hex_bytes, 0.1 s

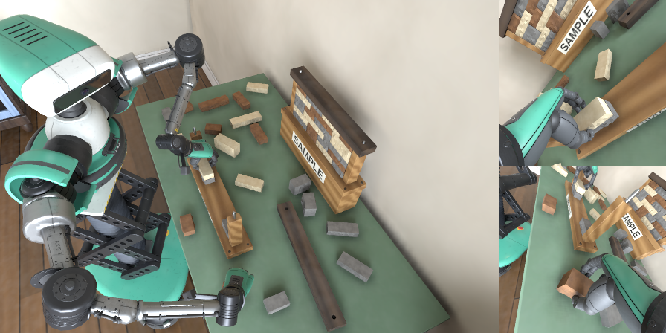R -47 994 336, 0 100 -1, 17 1 98, 39, tips 15 20 124, 23 74 125, 6 74 125, -10 40 64, -21 39 58. L -170 964 789, -8 98 19, -92 0 -39, 38, tips 15 -19 124, 24 -72 125, 6 -72 125, -10 -43 56, -22 -42 51. Base. Camera 1837, 0 78 63, 100 0 0

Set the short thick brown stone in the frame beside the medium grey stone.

80D80A7B7800800800C2A80881E7F27FC7E67F67FD7ED7FB8008007ED8008008008027FF808800800800C347F08B384D8067A481E8047A5822800800800800800800800800800
